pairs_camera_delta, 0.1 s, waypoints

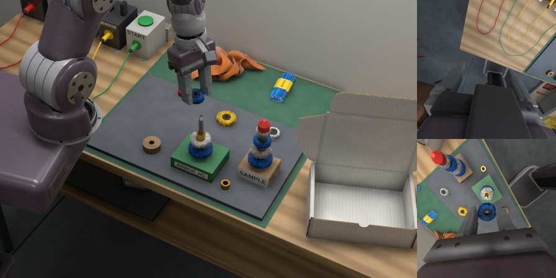R -27 -101 1521, 8 79 61, -78 43 -45, 41. L -561 -378 1636, -3 70 71, 96 22 -18, 94. Base. Camera 1229, 3 -70 -71

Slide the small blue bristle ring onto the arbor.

R: position x=-2 y=+9 z=+8 rotation rx=+0.1 ry=-0.7 rz=-0.8 grip=-5 | L: position x=+1 y=+0 z=+0 | base forward=+1 left=+0 turn_left=+0.0
